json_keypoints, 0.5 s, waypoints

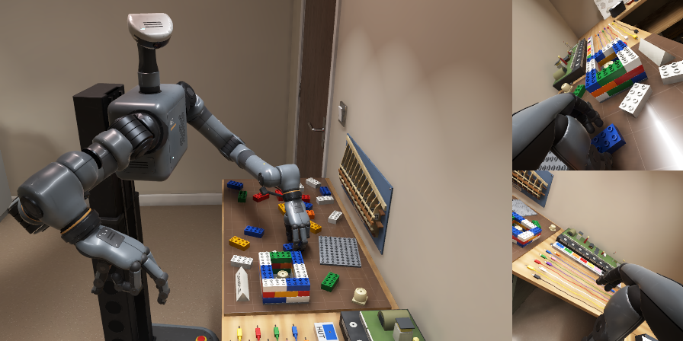R 212 -685 322, 0 0 -100, 100 0 0, 96, tips 17 -13 122, 29 106 123, 6 107 125, -13 40 67. L 512 -68 44, 1 -1 -100, -42 91 -1, 42, tips 17 -18 123, 26 -76 125, 6 -76 124, -13 -40 67. Base. Camera 477 -1283 825, -7 91 -40, 100 8 2
{"right": {"points": [212.1, -685.3, 441.6, 154.1, -685.3, 321.6, 270.1, -685.3, 321.6], "thumb": [16.8, -13.0, 121.8], "index": [29.1, 106.0, 123.5], "middle": [5.6, 107.0, 124.6], "ring": [-13.1, 40.1, 67.1]}, "left": {"points": [511.5, -66.6, 164.2, 499.5, -39.6, 43.8, 525.2, -95.8, 44.5], "thumb": [17.0, -17.9, 123.2], "index": [26.2, -76.1, 124.7], "middle": [5.6, -76.2, 124.4], "ring": [-13.1, -40.4, 66.6]}, "base": [0.0, 0.0, 0.000]}

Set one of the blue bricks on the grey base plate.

{"right": {"points": [212.4, -685.6, 441.3, 154.4, -685.6, 321.3, 270.4, -685.6, 321.3], "thumb": [16.8, -12.7, 121.9], "ring": [-13.0, 40.1, 67.0]}, "left": {"points": [512.0, -66.8, 150.8, 506.0, -52.7, 30.6, 519.8, -83.0, 31.0], "thumb": [17.0, -26.9, 123.3], "index": [25.2, -67.2, 124.8], "middle": [5.6, -67.6, 124.0], "ring": [-13.1, -40.9, 66.8]}}
